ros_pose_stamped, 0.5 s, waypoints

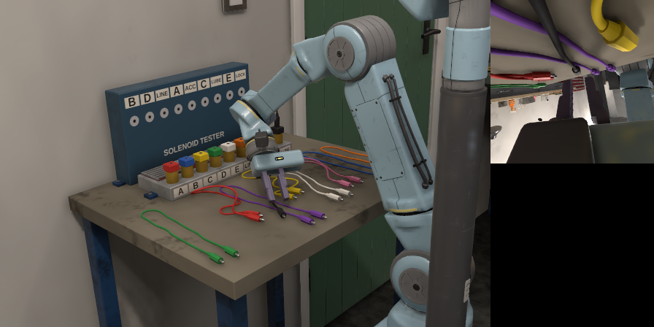R 378 62 36, -62 36 -70, -50 -87 0, 18. Camera -374 836 504, 69 -64 -34, -70 -72 -5
pose: {position: {x: 0.3780, y: 0.0623, z: 0.0356}, orientation: {x: -0.891, y: 0.237, z: 0.373, w: 0.100}}
gripper: {position: 0.0182}

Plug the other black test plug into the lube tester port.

pose: {position: {x: 0.3655, y: 0.0682, z: 0.0131}, orientation: {x: -0.891, y: 0.240, z: 0.373, w: 0.101}}
